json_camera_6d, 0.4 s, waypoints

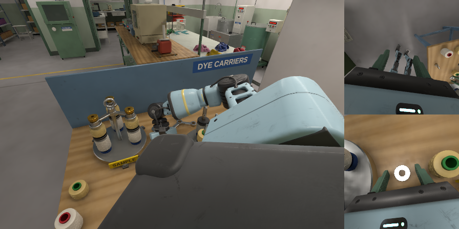R -17 186 665, 21 98 7, -93 22 -30, 69. L -386 323 10, 0 79 61, 11 -61 79, 64. Base. Head -66 38. Camera 578, 0 -79 -61
{"right": {"position": [-0.017, 0.186, 0.665], "rotation": [0.304, 0.008, -0.952, -0.930, 0.218, -0.296], "gripper": 0.069}, "left": {"position": [-0.386, 0.323, 0.010], "rotation": [-0.994, -0.069, 0.083, 0.108, -0.606, 0.788], "gripper": 0.064}, "base": [0.000, 0.000, 0.000], "head": [-1.149, 0.660]}

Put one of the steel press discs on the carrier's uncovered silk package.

{"right": {"position": [-0.016, 0.188, 0.666], "rotation": [0.305, 0.010, -0.952, -0.930, 0.218, -0.296], "gripper": 0.029}, "left": {"position": [-0.386, 0.323, 0.010], "rotation": [-0.994, -0.069, 0.083, 0.108, -0.605, 0.788], "gripper": 0.064}, "base": [0.000, 0.000, 0.000], "head": [-1.149, 0.660]}
